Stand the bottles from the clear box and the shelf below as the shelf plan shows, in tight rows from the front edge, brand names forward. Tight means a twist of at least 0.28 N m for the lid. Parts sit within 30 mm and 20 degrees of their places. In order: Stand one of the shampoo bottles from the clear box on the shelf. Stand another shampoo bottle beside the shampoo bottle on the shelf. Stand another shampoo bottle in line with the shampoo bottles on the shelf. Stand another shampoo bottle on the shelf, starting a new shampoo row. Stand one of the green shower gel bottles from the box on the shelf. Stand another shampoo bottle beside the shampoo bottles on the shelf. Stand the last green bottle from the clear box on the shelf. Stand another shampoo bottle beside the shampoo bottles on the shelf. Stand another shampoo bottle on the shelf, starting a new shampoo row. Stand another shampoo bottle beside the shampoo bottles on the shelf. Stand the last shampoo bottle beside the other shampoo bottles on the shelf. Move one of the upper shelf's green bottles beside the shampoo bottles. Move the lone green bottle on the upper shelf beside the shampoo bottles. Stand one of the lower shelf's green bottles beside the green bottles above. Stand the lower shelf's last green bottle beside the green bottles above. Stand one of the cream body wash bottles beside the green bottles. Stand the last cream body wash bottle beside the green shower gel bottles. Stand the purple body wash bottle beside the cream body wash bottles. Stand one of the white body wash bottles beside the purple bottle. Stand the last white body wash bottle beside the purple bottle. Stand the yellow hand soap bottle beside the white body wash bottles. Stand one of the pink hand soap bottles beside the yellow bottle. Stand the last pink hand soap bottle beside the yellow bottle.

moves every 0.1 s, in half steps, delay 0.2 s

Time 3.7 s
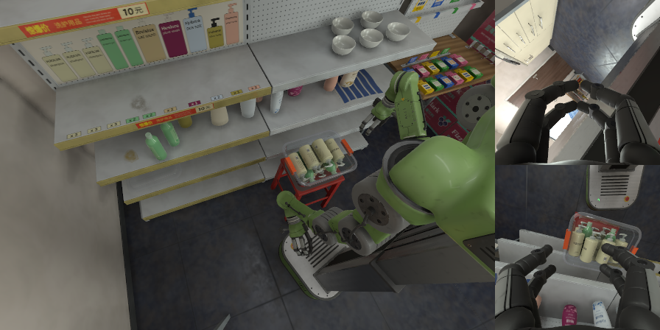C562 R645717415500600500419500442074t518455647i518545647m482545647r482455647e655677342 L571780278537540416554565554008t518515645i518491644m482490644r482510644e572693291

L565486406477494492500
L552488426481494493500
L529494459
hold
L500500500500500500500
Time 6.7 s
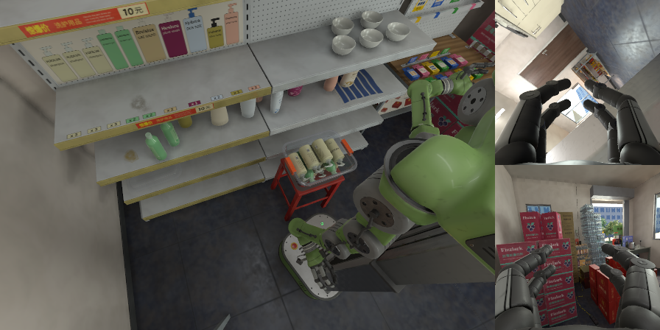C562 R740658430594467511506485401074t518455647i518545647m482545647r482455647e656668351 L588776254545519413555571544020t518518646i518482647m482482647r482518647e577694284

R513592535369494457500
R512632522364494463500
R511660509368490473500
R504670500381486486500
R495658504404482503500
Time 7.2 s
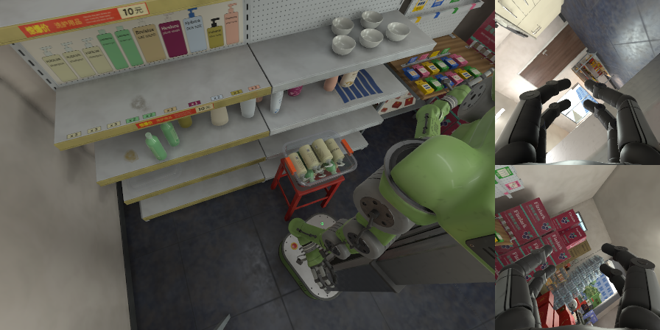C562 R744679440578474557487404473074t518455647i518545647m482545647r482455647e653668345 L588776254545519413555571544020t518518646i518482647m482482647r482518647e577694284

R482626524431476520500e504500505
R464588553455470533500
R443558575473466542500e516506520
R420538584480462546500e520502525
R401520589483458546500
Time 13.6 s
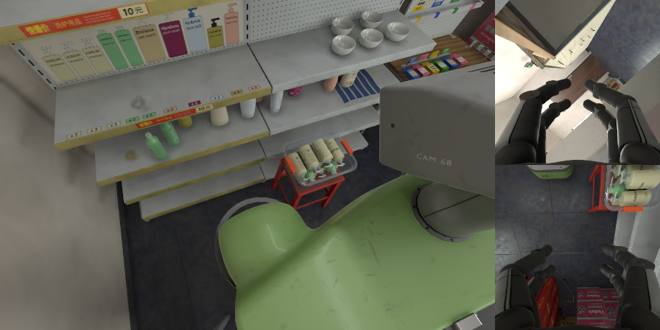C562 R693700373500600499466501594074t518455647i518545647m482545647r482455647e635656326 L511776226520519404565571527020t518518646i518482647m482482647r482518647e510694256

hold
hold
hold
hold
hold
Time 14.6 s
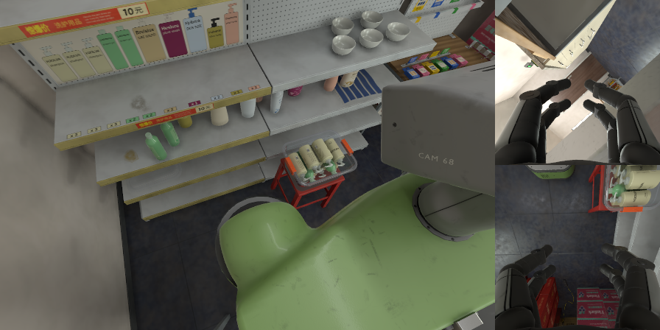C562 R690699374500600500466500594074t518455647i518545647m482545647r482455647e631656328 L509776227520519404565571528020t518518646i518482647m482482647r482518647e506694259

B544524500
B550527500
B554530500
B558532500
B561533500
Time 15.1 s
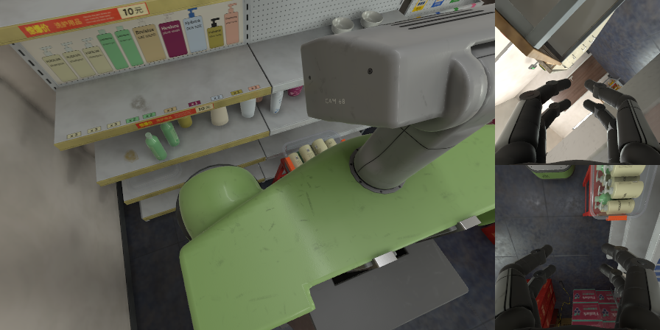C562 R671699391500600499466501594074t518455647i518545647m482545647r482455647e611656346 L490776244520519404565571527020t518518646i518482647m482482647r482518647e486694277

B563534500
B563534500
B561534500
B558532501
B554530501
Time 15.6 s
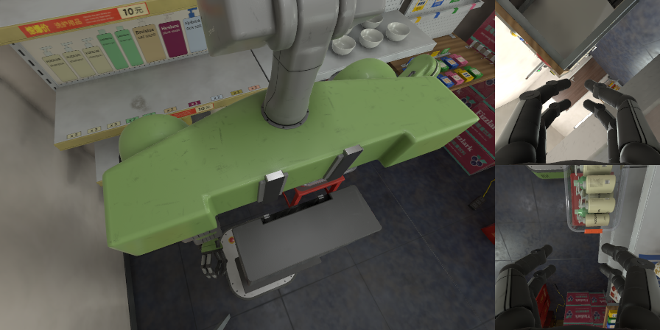C562 R643699416500600499466501594074t518455647i518545647m482545647r482455647e583656371 L462776268520519404565571527020t518518646i518482647m482482647r482518647e458694301

B549526500
B543523499
B536519500
B528516500
B519511500
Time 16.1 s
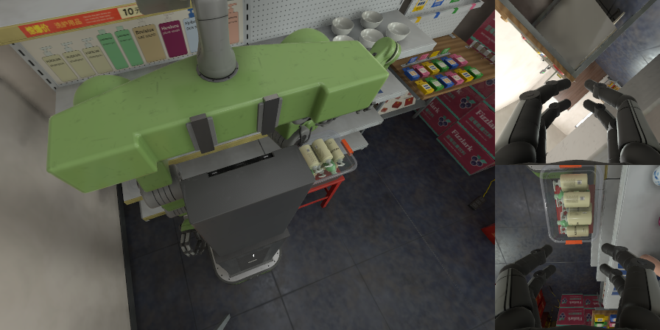C562 R621699436501600499466501594074t518455647i518545647m482545647r482455647e562656389 L440776288520519404565571527020t518518646i518482647m482482647r482518647e438694320

B510506500
hold
hold
hold
hold
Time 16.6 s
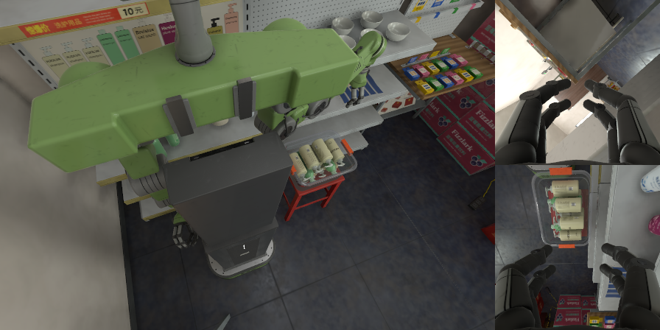C562 R615699441501600499466501594074t518455647i518545647m482545647r482455647e558656393 L434776293520519404565571527020t518518646i518482647m482482647r482518647e433694324

hold
hold
hold
hold
hold
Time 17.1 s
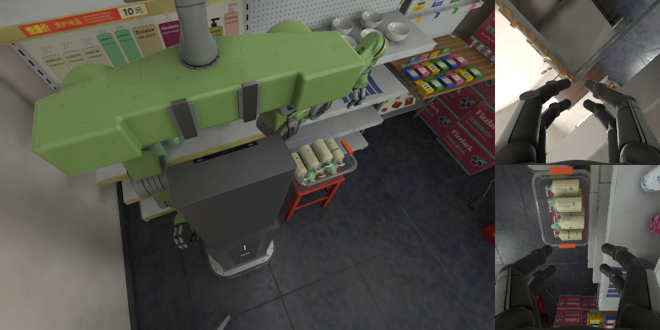C562 R615699441500600499466501594074t518455647i518545647m482545647r482455647e558656393 L434776293520519404565571527020t518518646i518482647m482482647r482518647e433694324

B500501500
B497507500
B492520500
B487535500
B483546500
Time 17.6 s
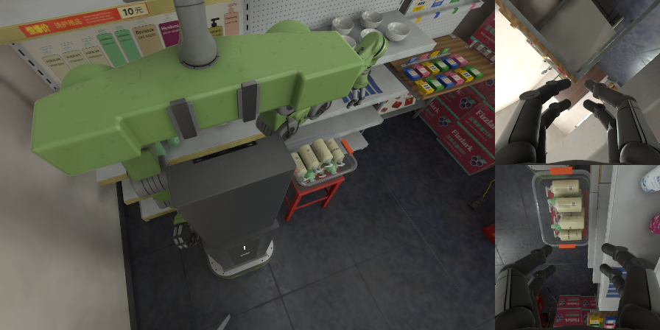C562 R615700440500600499466501594074t518455647i518545647m482545647r482455647e555656391 L433776292520519404565571527020t518518646i518482647m482482647r482518647e430694322

B480554500
B478557500
B479556499
B481550499
B485540500
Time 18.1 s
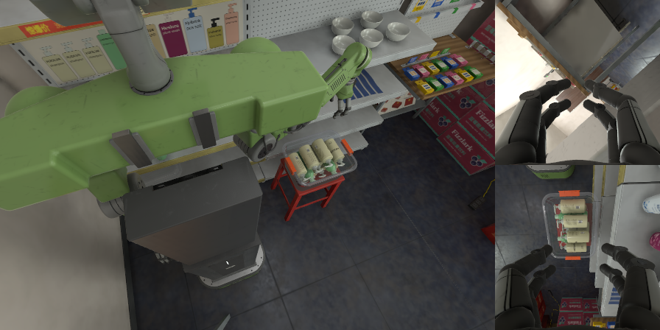C562 R591698421501600500466501594074t518455647i518545647m482545647r482455647e533656372 L411776273520519404566570528020t518518646i518482647m482482647r482518647e408694303

B490527500
B495513500
hold
hold
hold
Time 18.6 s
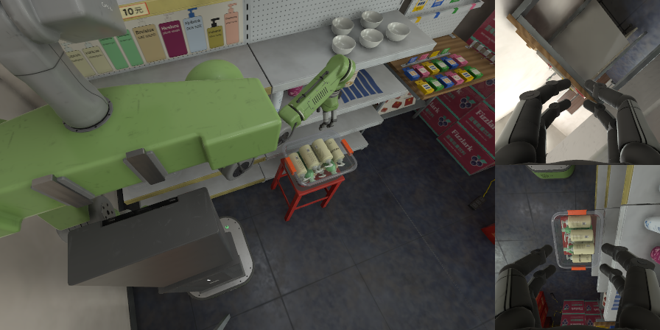C562 R579698410501600500466500594074t518455647i518545647m482545647r482455647e523656363 L398776262520519404565570528020t518518646i518482647m482482647r482518647e398694294

hold
hold
hold
hold
hold
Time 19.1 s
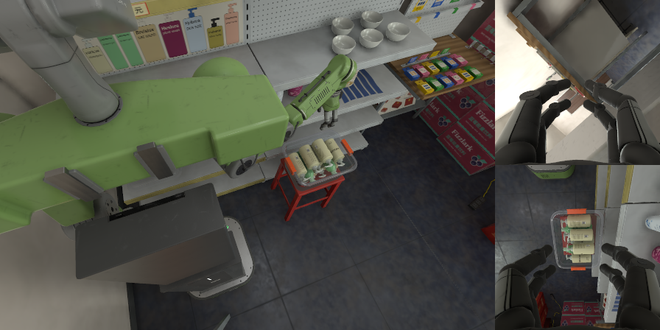C562 R581699411500600499466501594074t518455647i518545647m482545647r482455647e523656363 L399776263520519404565571527020t518518646i518482647m482482647r482518647e398694294

hold
hold
hold
R497504497e500506500 L499506498e500506500
R497510497e500514500 L497516497e500514500
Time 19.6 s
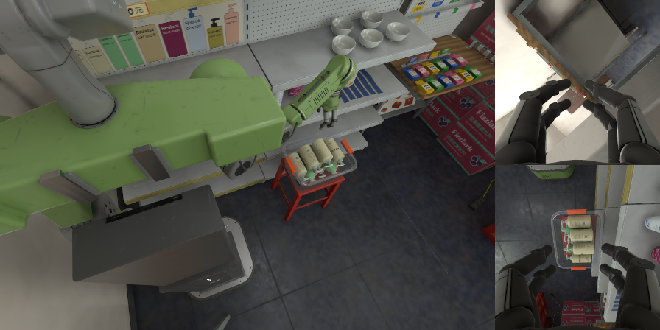C562 R581699411500600499466501594074t518455647i518545647m482545647r482455647e523656363 L399776263520519404565571527020t518518646i518482647m482482647r482518647e398694294

R497520497e500524500 L498524499e500524500
R498528499e502532501 L500530500e501532498
R500538500e500538500 L500538500e501538498
R500544500e500544500 L499546498e499544504
R499552498e498550499 L499554498e497548511
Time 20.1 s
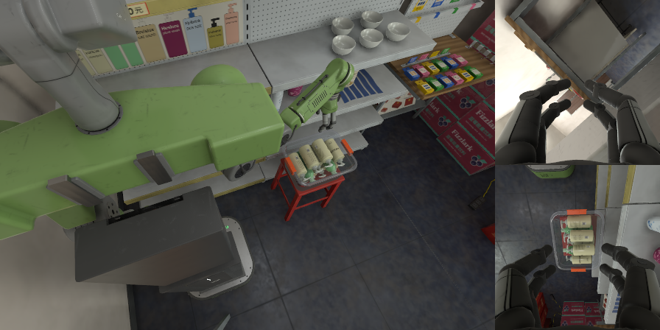C562 R580705411500600499466501594074t518455647i518545647m482545647r482455647e523663363 L399781263520519404565571527020t518518646i518482647m482482647r482518647e398701294

R497554497e498552499 L499556498e494550513
R497550497e498550499 L498554499e498550508
R498546499e500548500 L498550499e499548502
R499544498e500546500 L498546499e501546496
R499544498e500546500 L500544500e501546496
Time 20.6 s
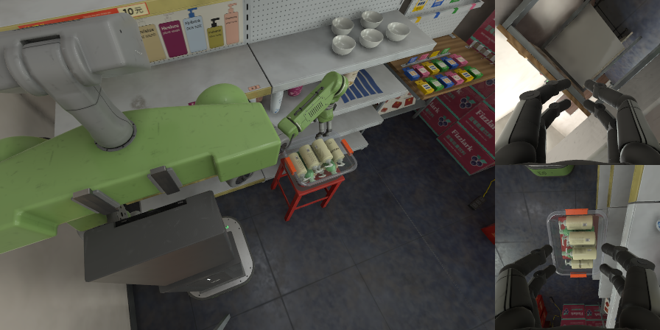C562 R580718411500600499466501594074t518455647i518545647m482545647r482455647e523676363 L399795263520519404565571527020t518518646i518482647m482482647r482518647e397713297

R499542498e500546500 L501546498e501546498
R498542499e500546500 L499546498e500546500
R498544499e500546500 L499548498e500546500
R499546498e500546500 L498548499e500548500
R499546498e500548500 L498548499e500548500
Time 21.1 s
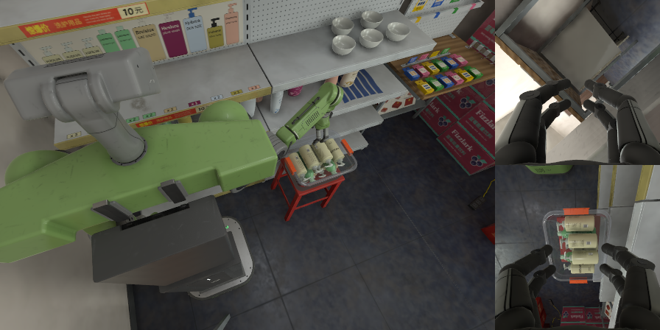C562 R580731411500600499466501594074t518455647i518545647m482545647r482455647e523688363 L399807263520519404565571527020t518518646i518482647m482482647r482518647e397726297

R499542498e500546500 L498544499e501546496
R498542499e500544500 L500544500e501544498
R498540499e500542500 L500544500e501544496
R499544498e500546500 L498548499e499546502
R499546498e500548500 L499548498e499546502
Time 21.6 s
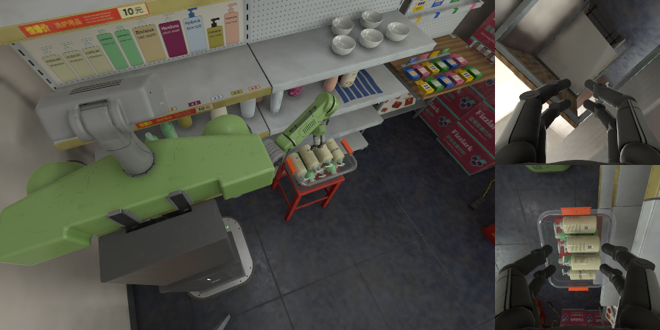C562 R580743411500600499466501594074t518455647i518545647m482545647r482455647e523700363 L399819263520519404565571527020t518518646i518482647m482482647r482518647e397738296

R499546498e500546500 L498546499e500546500
R498542499e500544500 L498544499e501546496
R498542499e500546500 L498546499e500546500
R498542499e500546500 L501544498e501544498
R499542498e500544500 L500544500e501544498
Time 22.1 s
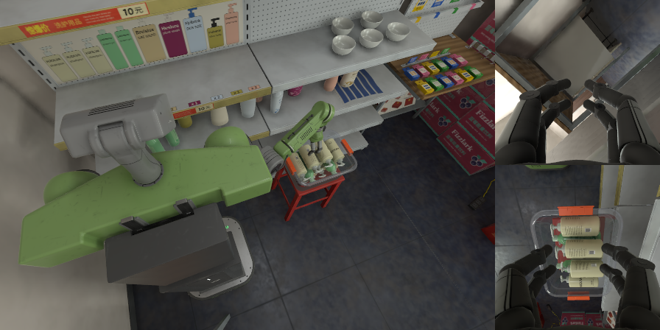C562 R580755411500600499466501594074t518455647i518545647m482545647r482455647e523712363 L399831263520519404565571527020t518518646i518482647m482482647r482518647e397750296

R499542498e500544500 L498546499e500544500
R499542498e500544500 L498546499e500546500
R500544500e500546500 L501546498e501546498
R500542500e502544501 L501544498e502544494
R499536498e500542500 L498538499e503542490
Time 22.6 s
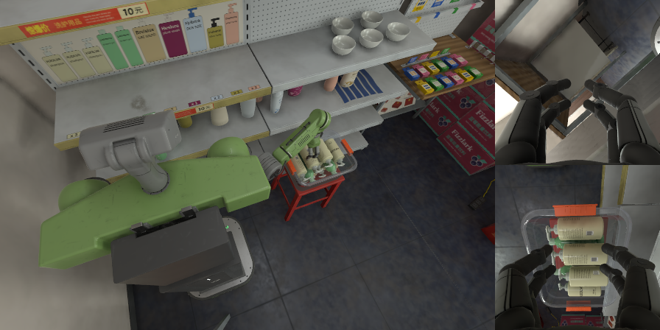C562 R580766411500600499466501594074t518455647i518545647m482545647r482455647e523724363 L399843263520519404565571527020t518518646i518482647m482482647r482518647e397762296

R499526498e500534500 L498530499e507536485
R499518498e500524500 L501520498e503526490
R498510499e500514500 L501512498e501514498
hold
hold
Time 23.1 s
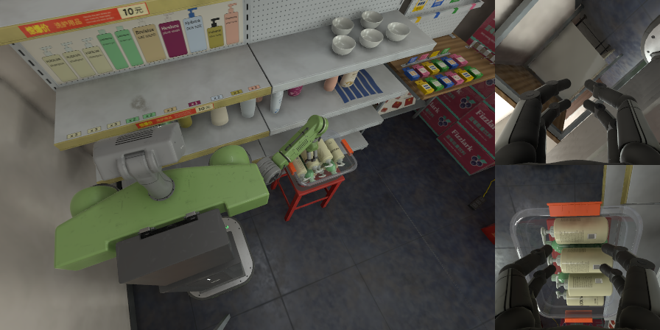C562 R580774411500600499466501594074t518455647i518545647m482545647r482455647e523732363 L399851263520519404565571527020t518518646i518482647m482482647r482518647e398769294

hold
Rt500498500i500502500m500502500r500498500
R499500498t500486500i500514500m500514500r500486500
Rt500466495i500535495m500535495r500465495
Rt500456487i500548486m500548486r500452486
Rt500462481i500542481m500542481r500458481
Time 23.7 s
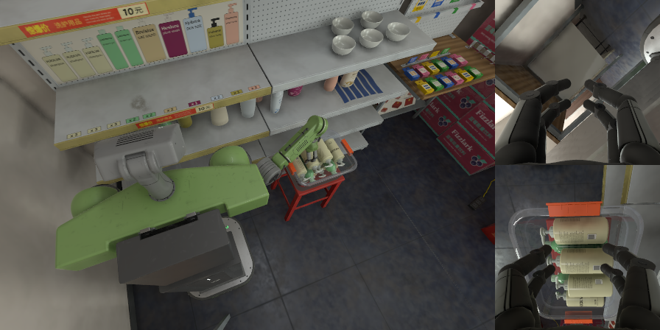C562 R580775411500600499466501594092t518445647i518553647m482553647r482447647e523732363 L399851263520519404565571527020t518518646i518482647m482482647r482518647e398769294

Rt500477485i500525485m500525485r500475485
hold
hold
hold
R488522498502500501500t500502500i500498501m500498501r500502501
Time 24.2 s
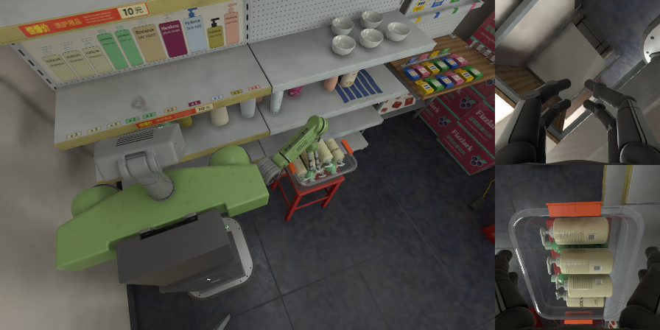C562 R580775411500600499466501594126t518399628i518601630m482600630r482399630e523732363 L399851263520519404565571527020t518518646i518482647m482482647r482518647e398769294

R478546498t500508506i500491505m500491505r500509505
R473564498502500501500t500512510i500487509m500487509r500513509
R477568499504500501500t500512510i500487508m500487508r500513508
R484564499t500511509i500489508m500489508r500511508
R492552500t500504503i500494504m500494504r500506504
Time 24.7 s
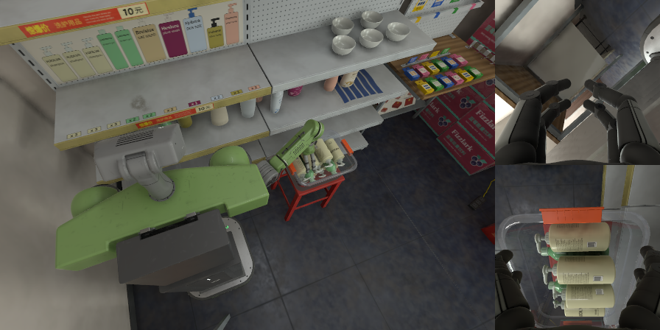C562 R576785411500600501466499594126t518408635i518591636m482591636r482409636e519739361 L399851263520519404565571527020t518518646i518482647m482482647r482518647e398769294

R496542499t500504503i500495503m500495503r500505503
R499532498t500503501i500494502m500494502r500506502
R500524500t500511505i500482507m500482507r500518507
R498518499t500501500i500501500m500501500r500499500
R498508499t500506503i500491504m500491504r500509504
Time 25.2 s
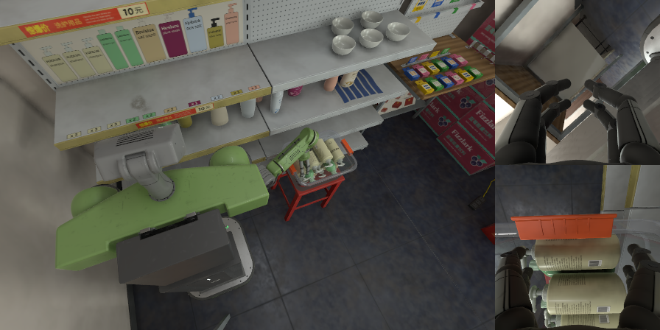C562 R575797411499600501466498594126t518418642i518579643m482579643r482421643e518744360 L399851263520519404565571527020t518518646i518482647m482482647r482518647e398769294

Rt500497499i500506498m500507498r500494498
Ri500505498m500505498
R499500498i500507497m500506497r500494497
Rt500501501i500501500m500499500r500501500
Rt500509504i500494503m500494503r500506503
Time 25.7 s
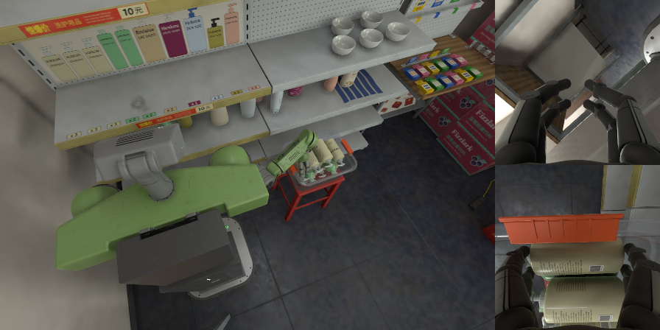C562 R575799411499600502466498594126t518420643i518580643m482580643r482420643e517745360 L399851263520519404565571527020t518518646i518482647m482482647r482518647e398769294

Rt500508504r500505503
Rt500504503i500493503r500504503
Rt500496499i500499501m500501500r500505502
Rt500500499i500494502m500494502r500506502
Rt500510503i500482506m500482506r500516505
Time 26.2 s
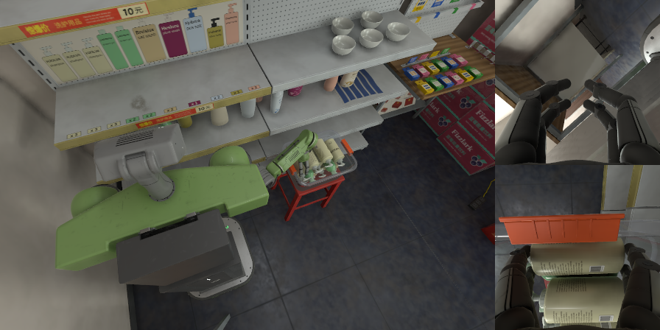C562 R575799411499600502466498594126t518424646i518577645m482577645r482423645e517745360 L399851263520519404565571527020t518518646i518482647m482482647r482518647e398769294

Rt500518505i500469508m500470508r500529507
Rt500518505i500468507m500468507r500533507
hold
hold
hold
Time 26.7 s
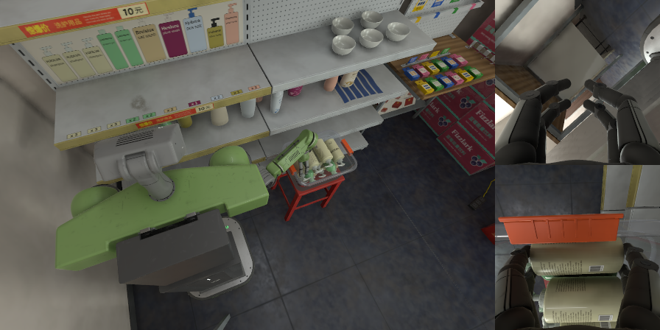C562 R575799411499600502466498594126t518426646i518574646m482574646r482426646e517745359 L399851263520519404565571527020t518518646i518482647m482482647r482518647e398769294

hold
R501486498
R500470500
R502454501
R500444500
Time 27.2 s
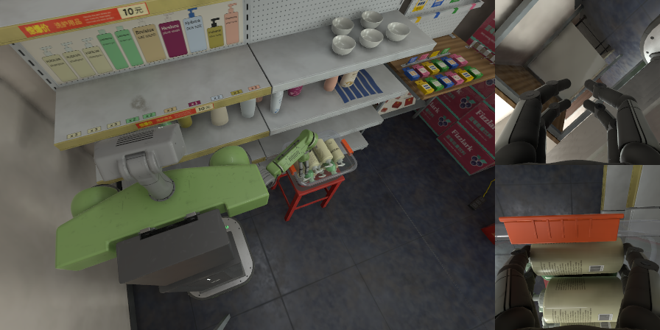C562 R575798411499600501466498594126t519426646i518574646m482574646r482426646e518744360 L399851263520519404565571527020t518518646i518482647m482482647r482518647e398770294

R500442500
R502440501
R502442501
R502444499
R502444501
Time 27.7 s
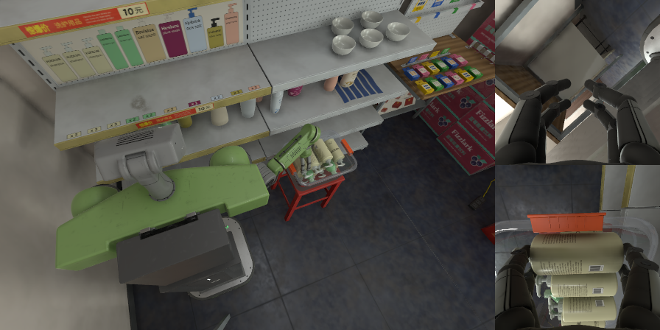C562 R576785411499600502466498594126t519426646i518574646m482574646r482426646e519737361 L399851263520519404565571527020t518518646i518482647m482482647r482518647e398769294

R508442502
R522452509
R541466516
R552482522498498499500
R556490523e547490533
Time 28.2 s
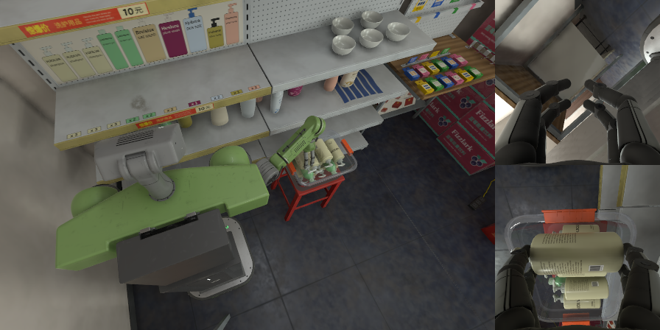C562 R579773413499600502466498594126t519426646i518574646m482574646r482426646e524729364 L399851263520519404565571527020t518518646i518482647m482482647r482518647e398770294

R556494523e547490531
R557494525m501471506
R557492525
R556494523
R551498519499500496500
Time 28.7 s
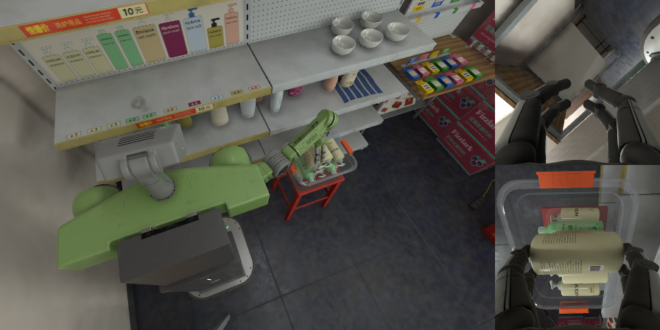C562 R594772419499600500466499594126t519426646i518574646m482574646r482426646e537724373 L399851263520519404565571527020t518518646i518482647m482482647r482518647e398770293

R543504517
R526510510
R511514503
R502516499
R498516499
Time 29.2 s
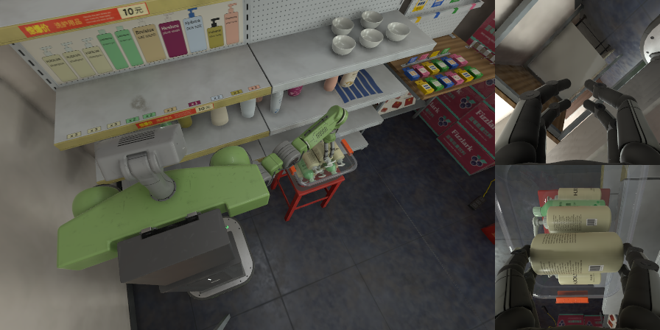C562 R605774424500600500466500594126t519426646i518574646m482574646r482426646e544720377 L399851263520519404565571527020t518518646i518482647m482482647r482518647e398770293

R499514498
R498510499t498518504i501470506m501472506r501532506
R499502498i501470506m501472506r501533506
Rt499518505i501470507m501472507r501533507
Ri501470507m501471507r501532507
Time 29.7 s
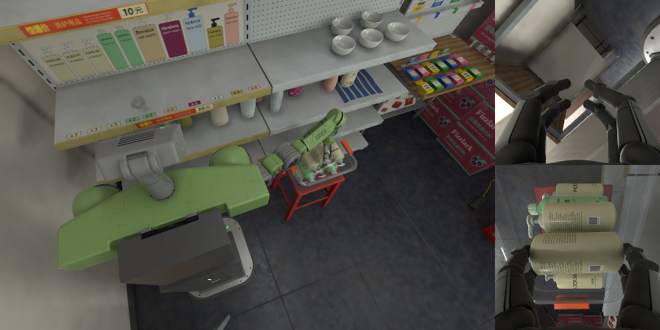C562 R605779424500600500466500594126t518426646i518574646m482574646r482426646e544722377 L399851263520519404565571527020t518518646i518482647m482482647r482518647e398770293

hold
R498500499t500513504i501477506m501478506r501524506
Rt500504502i500492503m500493503r500508503
Rt500499500i500501500m500501500r500499500
Rt500499500i500501500m500501500
Rt500499500i500501500m500501500r500499500
